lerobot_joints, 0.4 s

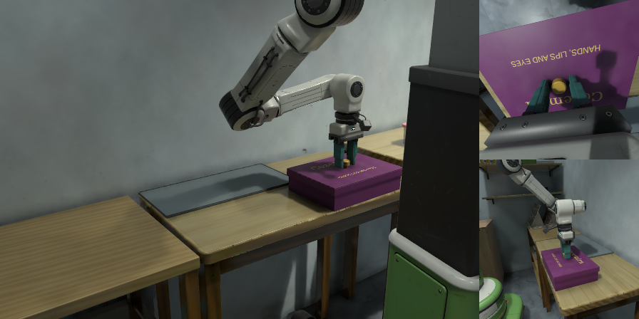R joints -31 46 100 112 -46 -99 -94, 582 -229 89, -1 -1 -100, -21 98 -1, 40. Torso joints 483. Base. Camera -523 523 535, 89 -33 -31, -36 -93 -2
{"j1.pos": -31.3, "j2.pos": 45.5, "j3.pos": 99.6, "j4.pos": 112.4, "j5.pos": -45.9, "j6.pos": -98.6, "j7.pos": -93.7, "grip.pos": 42, "t1.pos": 483.1, "forward.pos": 0.0, "left.pos": 0.0, "turn_left.pos": 0.0}

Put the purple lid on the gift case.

{"j1.pos": -28.4, "j2.pos": 50.1, "j3.pos": 96.7, "j4.pos": 116.1, "j5.pos": -51.6, "j6.pos": -101.2, "j7.pos": -98.4, "grip.pos": 42, "t1.pos": 483.4, "forward.pos": 0.2, "left.pos": -0.1, "turn_left.pos": 0.0}
